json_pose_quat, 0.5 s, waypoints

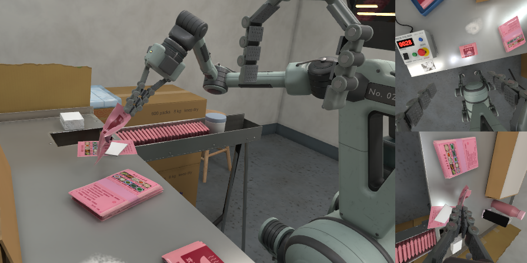R 587 -387 900, 55 -12 -82, 80 -19 57, 2. L 593 68 1045, 0 0 -100, 0 -100 0, 116. Camera 891 308 1121, -56 -76 -34, -82 56 9
{"right": {"position": [0.587, -0.387, 0.900], "rotation": [0.231, 0.748, 0.593, 0.187], "gripper": 0.002}, "left": {"position": [0.593, 0.068, 1.045], "rotation": [0.000, 1.000, 0.000, 0.001], "gripper": 0.116}}

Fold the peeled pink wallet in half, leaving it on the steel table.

{"right": {"position": [0.609, -0.392, 0.934], "rotation": [0.169, 0.764, 0.607, 0.138], "gripper": 0.000}, "left": {"rotation": [0.000, 1.000, 0.000, 0.000]}}
